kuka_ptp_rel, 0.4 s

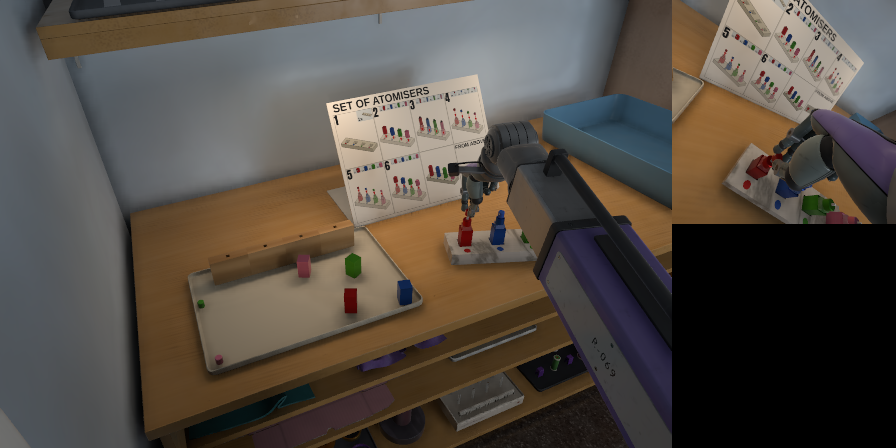R joints 36 99 109 -3 -62 5, 617 -401 918, 0 0 -100, 76 -65 0, 2, tips 15 38 122, 24 58 122, 6 53 122, -8 29 65, -17 31 58. Torso joints 522. Base. Camera 170 331 1466, 63 -52 -57, -66 -75 -5

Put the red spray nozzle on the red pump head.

PTP_REL {A1 -0.02, A2 -0.43, A3 -0.4, A4 -0.02, A5 0.43, A6 0.04}
GRIP(0.0)
SET_thumb({thumb_x -0.3, thumb_y -5.4, thumb_z 1.8})
SET_index({index_x 0.7, index_y 2.9, index_z 0.5})
SET_middle({middle_x 0.0, middle_y 2.4, middle_z 1.0})
SET_ring({ring_x 0.1, ring_y 0.7, ring_z 3.5})
SET_little({little_x -0.6, little_y -0.1, little_z 3.1})
